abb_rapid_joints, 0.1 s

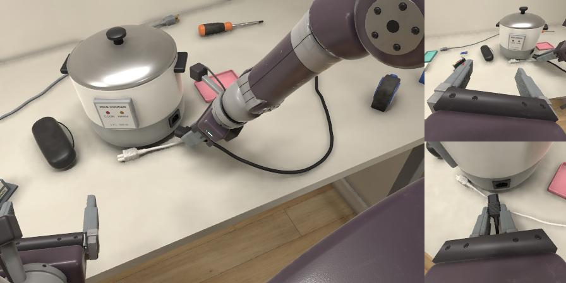R joints -10 42 96 7 106 13 57, 550 -53 46, 56 32 -76, 51 -86 1, 25. L joints 31 60 29 124 -44 -96 144, 423 227 176, 92 -25 -30, -32 -92 -22, 94. Torso joints 799. Camera 78 153 589, 59 -31 -74, -52 -85 -6
T_ROB_R: MoveAbsJ [-9.9,41.6,96.2,7.3,105.9,13.4,57.0], vmax, fine, tool0;
T_ROB_R: g_MoveTo 24.8;
T_ROB_L: MoveAbsJ [31.2,60.1,28.7,123.6,-44.2,-95.9,143.9], vmax, fine, tool0;
T_ROB_L: g_MoveTo 94.0;
Set_torso [799.0];

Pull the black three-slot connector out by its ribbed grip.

T_ROB_R: MoveAbsJ [-10.8,43.1,91.0,16.0,115.6,17.3,43.4], vmax, fine, tool0;
T_ROB_R: g_MoveTo 0.4;
T_ROB_L: MoveAbsJ [31.2,59.7,28.6,123.9,-44.1,-95.9,144.0], vmax, fine, tool0;
Set_torso [797.5];
